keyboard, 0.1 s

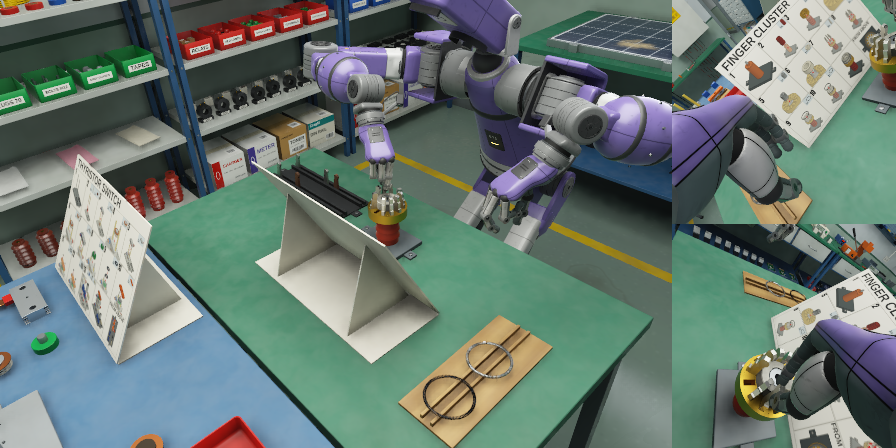R 68 636 1049, 0 100 -2, 16 -2 -99, 3, tips 15 33 124, 16 58 126, 6 45 62, -10 42 56. L 282 591 807, 0 100 0, 97 1 26, 33, tips 15 -22 124, 24 -71 125, 6 -71 125, -10 -40 66. Base. Camera 794, -4 58 81, 100 7 0

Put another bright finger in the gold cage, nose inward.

R> f2 thumb 0 -1 0 index 0 1 0
